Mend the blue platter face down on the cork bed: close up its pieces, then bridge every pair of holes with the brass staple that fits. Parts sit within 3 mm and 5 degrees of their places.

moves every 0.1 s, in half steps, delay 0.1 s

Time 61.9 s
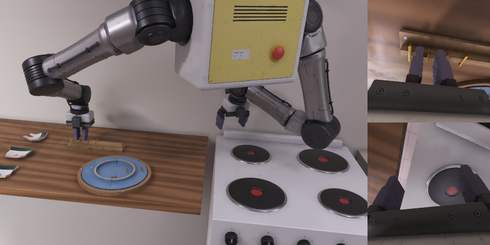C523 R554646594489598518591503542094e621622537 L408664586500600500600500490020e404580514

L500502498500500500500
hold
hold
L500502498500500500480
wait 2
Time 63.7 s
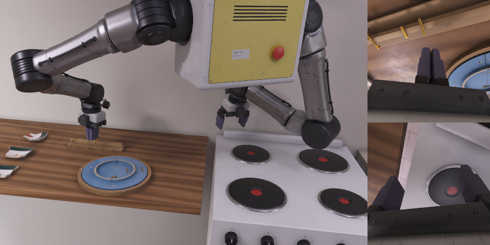C523 R554646594489598518591503542094e621622537 L424657573500600501581501441003e399575506

L588504430498582500500
L581508435500576498500
L570510444500566498500e501504496
L555514457500550500500
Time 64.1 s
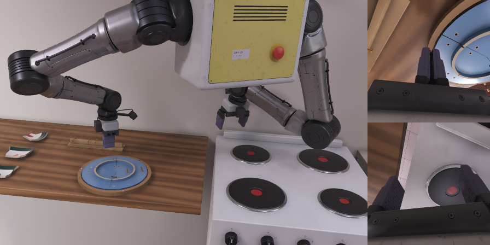C523 R554646594489598518591503542094e621622537 L442658559500600500536500407003e399575501

L537516472500534500500
L521518482498520500500
L508518494
L500514500
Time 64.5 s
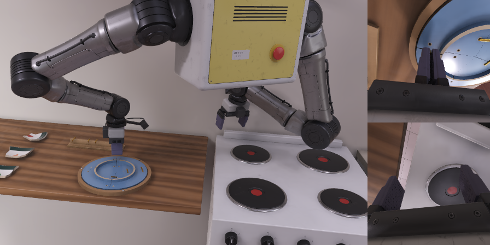C523 R554646594489598518591503542094e621622537 L449662554500600500515500401003e399576501

hold
hold
hold
L500504500
L500510500
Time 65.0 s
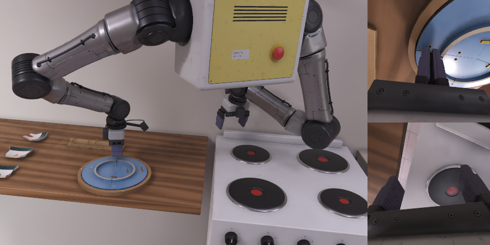C523 R554646594489598518591503542094e621622537 L449663554500600500515500401003e400577502

L500514500
L500512500
L500512500
L500510500
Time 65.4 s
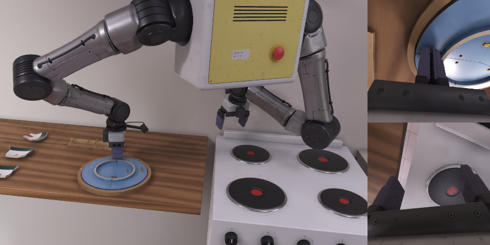C523 R554646594489598518591503542094e621622537 L449665554500600500515499401003e400578502

L500510500
hold
hold
hold
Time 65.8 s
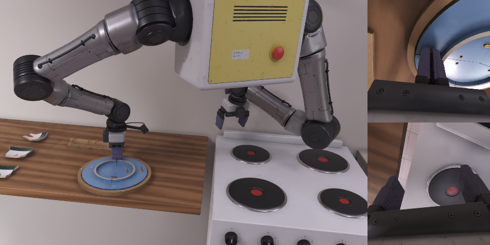C523 R554646594489598518591503542094e621622537 L449666554500600499515499401003e401579502

L500506500
L500504500
L500502498
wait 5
L500504498
L499504498
L498502500
L498502500500500500500
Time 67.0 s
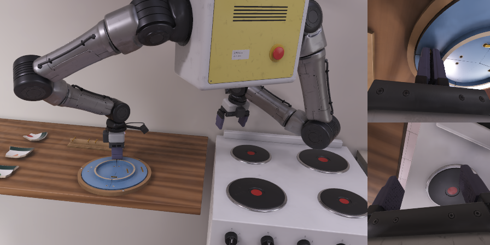C523 R554646594489598518591503542094e621622537 L449666554500600500515500401003e401579502

L498502501
L500504502
L500502502
L501502502
L503502503
L504502499
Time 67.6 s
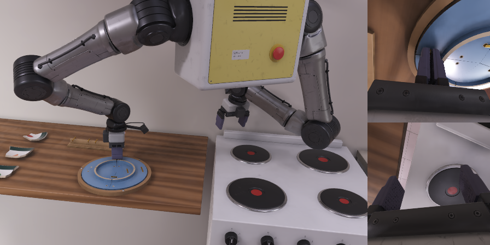C523 R554646594489598518591503542094e621622537 L449666554500600500515500401003e401579502

L503502497
L501502496
L499502494
hold
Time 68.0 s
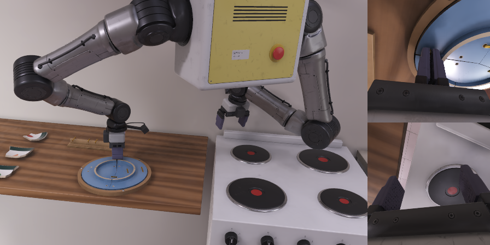C523 R554646594489598518591503542094e621622537 L449666554500600500515500401003e401579502

L497504495
L495504497
L493502496
L492502498
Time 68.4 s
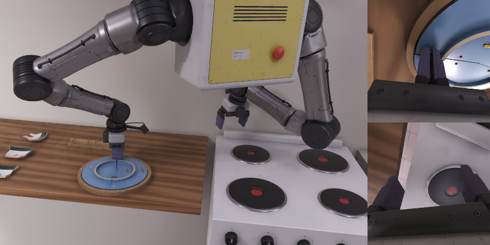C523 R554646594489598518591503542094e621622537 L449666554500600500515500401003e401579502

L496504501
L497504503
L497502505
L498502508
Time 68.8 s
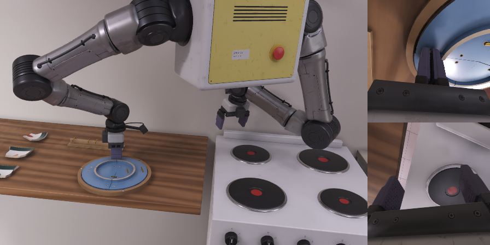C523 R554646594489598518591503542094e621622537 L448666553500600499515499401003e400578502

L500502508
L499500504
L500500502
L500502500
hold
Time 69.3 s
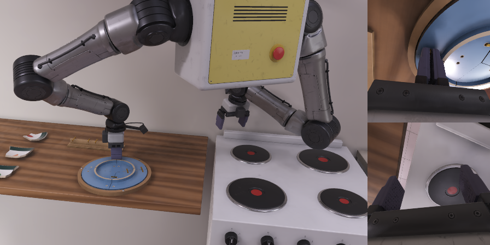C523 R554646594489598518591503542094e621622537 L448666554500600499515499401003e401579502

L500504500
hold
L500502500
L500502500500500498500
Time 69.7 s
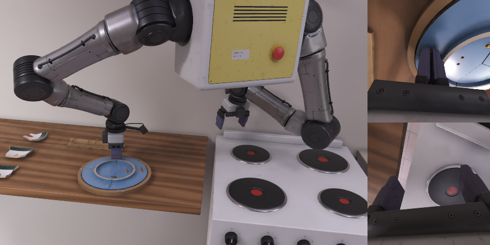C523 R554646594489598518591503542094e621622537 L448667554500600500515500401003e401579502

L500504500
L500504502502500499500
L500504502
hold
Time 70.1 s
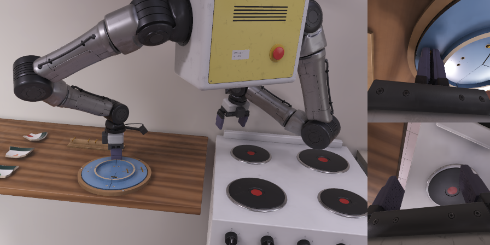C523 R554646594489598518591503542094e621622537 L448667554501600501515500401003e401579502

L500504500500500498500
hold
hold
L500502500
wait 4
L502504500
hold
L500502498
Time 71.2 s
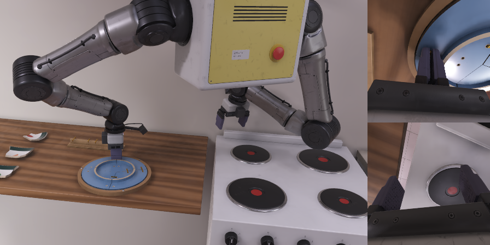C523 R554646594489598518591503542094e621622537 L448667554502600501515500401003e401579501

hold
hold
L498504500
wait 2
L498502501
L499502504
hold
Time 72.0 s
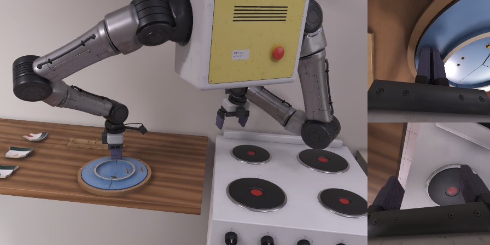C523 R554646594489598518591503542094e621622537 L448667554502600501515500401003e401579501

hold
L501502504
L503502505
L505502503
hold
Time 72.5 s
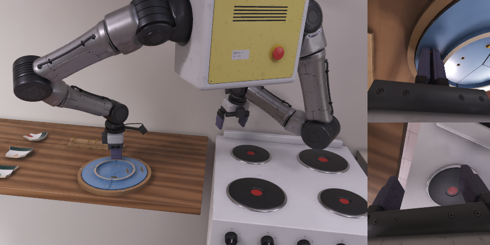C523 R554646594489598518591503542094e621622537 L448667554502600500515500401003e401579502

L502502499
hold
L499502494
L497502493
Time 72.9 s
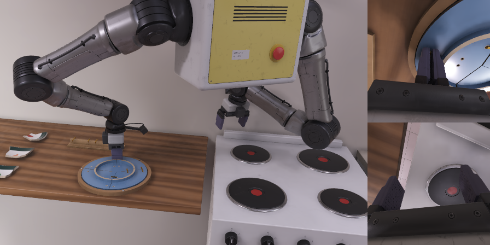C523 R554646594489598518591503542094e621622537 L449667554502600501515501401003e401579502

L496504493
L495504495
hold
L493504496
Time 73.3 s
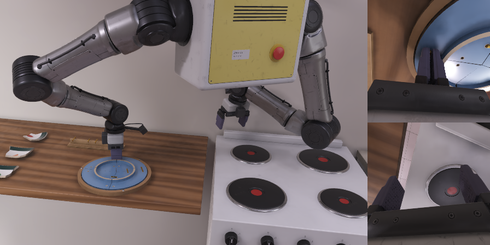C523 R554646594489598518591503542094e621622537 L448667554502600501515501401003e400579501

hold
L492502498
L494502501
L493504503
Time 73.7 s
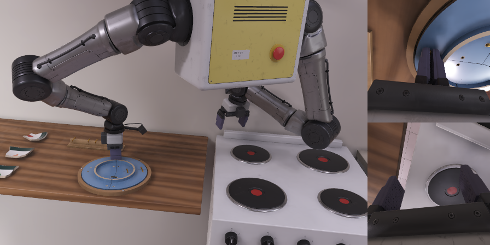C523 R554646594489598518591503542094e621622537 L448667554502600501515501401003e400578501

L495502505
L494502507
hold
L497502503
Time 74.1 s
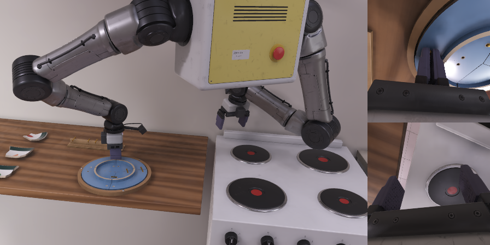C523 R554646594489598518591503542094e621622537 L447667554502600500515500401003e400578501

L499502504
L500502502
L502502500
hold
hold
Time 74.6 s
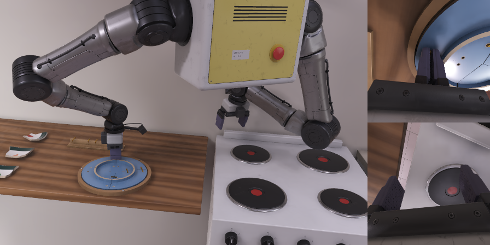C523 R554646594489598518591503542094e621622537 L447667554502600501515500401003e400579501

L502502499
hold
L502502500
L501502502
L503504503
L505502503
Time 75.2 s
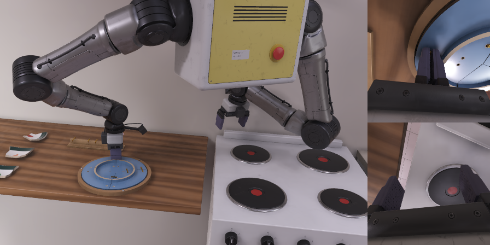C523 R554646594489598518591503542094e621622537 L448667554502600501515500401003e401579501

L505502503
L505502503
L506502501
hold
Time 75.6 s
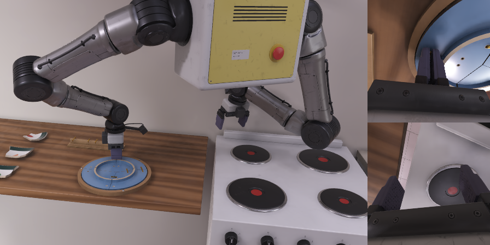C523 R554646594489598518591503542094e621622537 L448667554501600501515500401003e401579502

L508502500
hold
L505504497500502498500
L503504495
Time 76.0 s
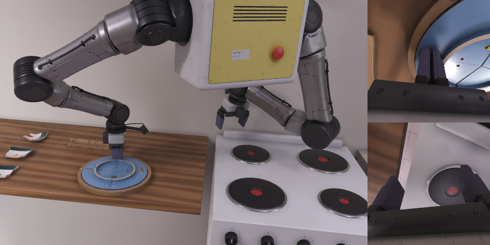C523 R554646594489598518591503542094e621622537 L449667554501600501515501401003e401579502

L504502493
L504504491
L502504490
L500504490
